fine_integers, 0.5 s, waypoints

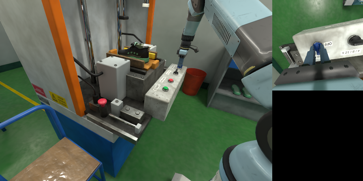R 635 -658 817, 1 0 -100, -17 99 0, 20. Camera 346 310 1173, 50 -67 -55, -78 -62 5
63544,-65774,81681,-2667,31214,-10,2003

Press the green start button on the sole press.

63353,-65292,83168,-2674,31309,8,2237
